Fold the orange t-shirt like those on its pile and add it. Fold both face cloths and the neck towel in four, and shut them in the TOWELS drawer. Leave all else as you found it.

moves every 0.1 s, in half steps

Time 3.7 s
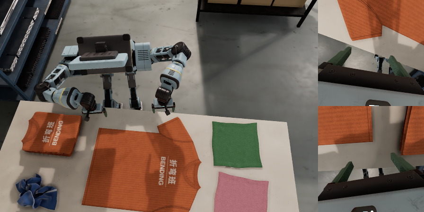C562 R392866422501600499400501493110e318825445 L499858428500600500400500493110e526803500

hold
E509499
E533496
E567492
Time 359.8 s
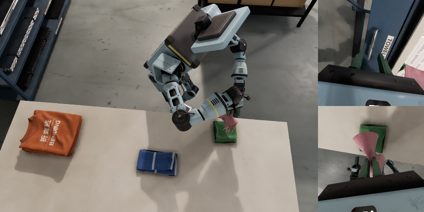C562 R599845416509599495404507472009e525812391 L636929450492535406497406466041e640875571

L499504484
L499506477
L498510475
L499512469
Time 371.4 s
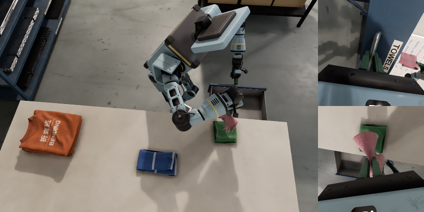C562 R599845415509599495404507472009e525812391 L643934515493534406496406466012e641857617

L501502516
L501502516
L500502519
L500502519
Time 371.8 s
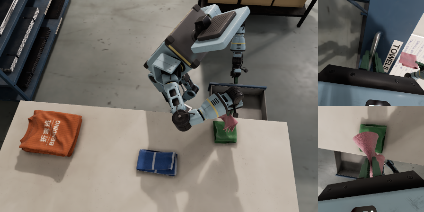C562 R599845415509599495404507472009e525812391 L643934517492534406496406466012e641856618

L501502516
L501502516
L501502516
L502502518
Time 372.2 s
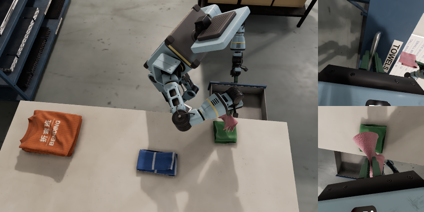C562 R598845415509599495404507472009e525812391 L643934520492534406496406466012e640855619

L502502513
L501502509
hold
hold
R508500509500502500500
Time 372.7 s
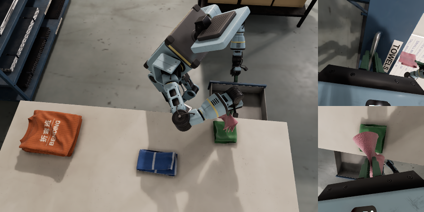C562 R598845415509599495404507472009e525812391 L644934521492534406496406466012e640855620

R519500518502504499500
R533500531502506499500
R544500541502508496500
R551502548502510496500
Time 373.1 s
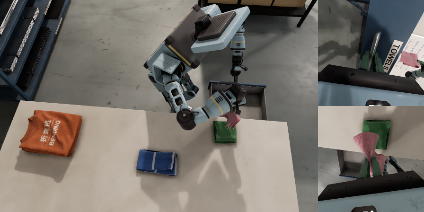C562 R605845421510599496403508477009e532811392 L644934521492534406496406466012e640855620

R556504552502510496500
R560504551502512496500
R561504549504512495500
R560506547504512495500e555496529
